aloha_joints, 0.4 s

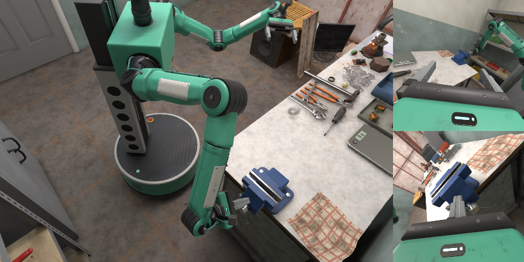R joints 120 29 126 101 99 99 -124, 483 -593 853, 78 50 -38, 29 -83 -48, 0. L joints 48 22 -14 90 109 -79 138, 645 110 1033, 2 -100 -7, -100 -2 9, 110. Torso joints 495. Camera 344 -945 1703, -5 60 -80, 100 8 0
[0.833, 0.389, -0.248, 1.576, 1.906, -1.376, 2.412, 1.00, 2.094, 0.508, 2.197, 1.755, 1.731, 1.727, -2.173, 0.00, 0.495]

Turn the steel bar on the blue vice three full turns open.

[0.835, 0.387, -0.251, 1.574, 1.904, -1.375, 2.412, 1.00, 1.949, 0.583, 2.333, 1.791, 1.756, 1.714, -2.349, 0.01, 0.495]
